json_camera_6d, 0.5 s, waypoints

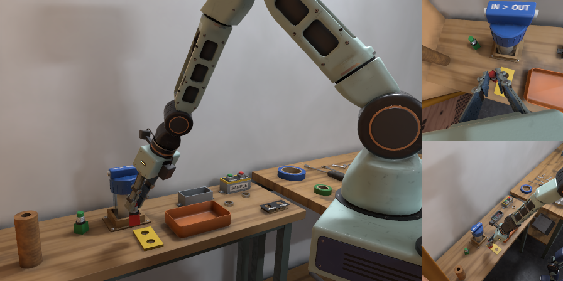R -203 164 914, -45 77 44, 54 -16 83, 20. Camera 505, 3 -97 -24
{"arm": {"position": [-0.203, 0.164, 0.914], "rotation": [-0.714, -0.612, 0.341, 0.535, -0.162, 0.829], "gripper": 0.020}}

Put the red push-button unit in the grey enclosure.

{"arm": {"position": [-0.107, 0.123, 0.994], "rotation": [-0.363, -0.624, 0.692, 0.910, -0.078, 0.407], "gripper": 0.010}}
